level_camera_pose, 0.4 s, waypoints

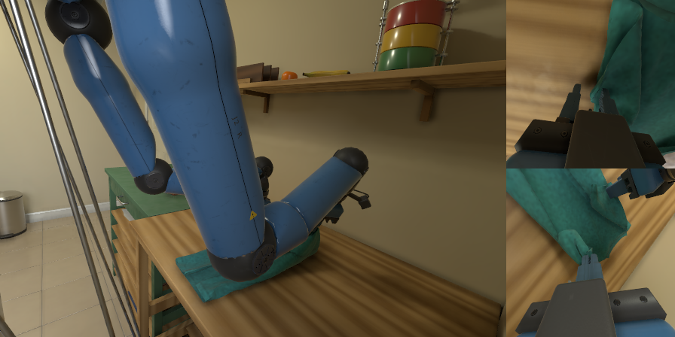R 184 278 611, -17 89 43, -9 -45 89, 2. L 30 375 754, -4 100 5, 57 6 -82, 35. Base. Camera 397, 2 21 98, 100 -8 0
R546569403483589543491455589002 L508594439496600505557506418035 B500500500

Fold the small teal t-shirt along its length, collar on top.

R546570403483589543491455589005 L508594439496600505557506418027
